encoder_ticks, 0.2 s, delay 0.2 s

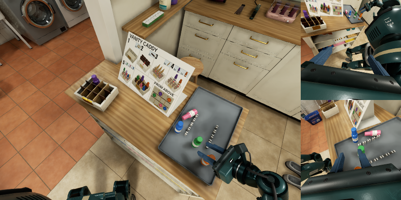R joints 90 135 -103 100 -39 64 -86, 212 -559 980, 66 42 -62, 53 -85 0, 42. L joints 0 70 45 128 -37 97 -25, 241 258 1184, 0 -81 -59, -99 -9 13, 110. Torso joints 404. Base. Camera 118 -336 1542, 53 -7 -84, -15 -99 -1
3071,3583,879,3182,1608,2781,1068,42,2044,2840,2559,3507,1631,3150,1761,110,404,0,0,2048

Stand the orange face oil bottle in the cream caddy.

3082,3595,875,3075,1618,2859,1008,42,2043,2838,2559,3508,1629,3150,1760,110,404,0,0,2048
